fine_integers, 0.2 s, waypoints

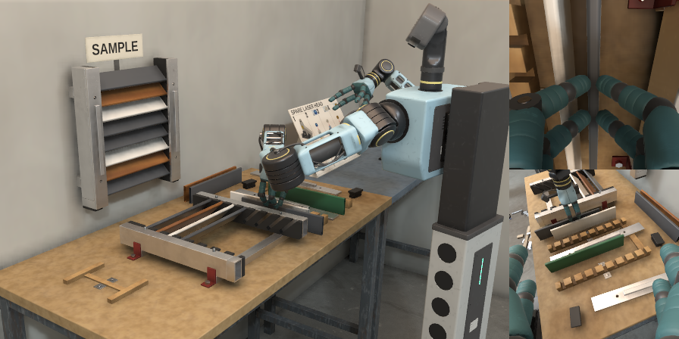R 468 -150 322, 5 88 -48, 98 -13 -13, 112, tips 19 -66 131, 19 66 131, -19 66 131, -19 -66 131. L 400 280 65, 0 0 -100, -22 97 0, 4, tips 19 9 131, 19 -11 131, -19 -11 131, -19 9 131. Base. Camera -804 1476 694, 70 -65 -29, -68 -74 1
46788,-15000,32161,-17045,-13868,-8811,11170,1858,-6584,13116,1857,6568,13122,-1857,6568,13122,-1857,-6568,13122,39967,27990,6525,3550,-31208,5,360,1858,917,13067,1857,-1064,13055,-1857,-1056,13058,-1857,936,13070,0,0,0

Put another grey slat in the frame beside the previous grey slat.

46787,-14994,32168,-17047,-13876,-8826,11170,1858,-6583,13117,1857,6567,13123,-1857,6567,13123,-1857,-6567,13123,36612,27190,6579,3530,-31164,25,0,1858,-293,12545,1857,761,12086,-1857,770,12086,-1857,-832,12143,0,0,0
